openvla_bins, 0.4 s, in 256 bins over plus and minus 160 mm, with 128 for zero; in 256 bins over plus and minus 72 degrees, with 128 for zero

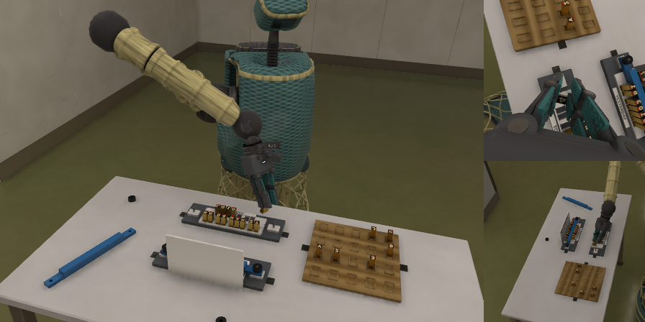R 76 116 1258, 26 95 15, -76 30 -58, 18. Base. Camera 1703, 2 -87 -49

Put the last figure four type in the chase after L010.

90 118 144 129 91 107 0 128 128 128
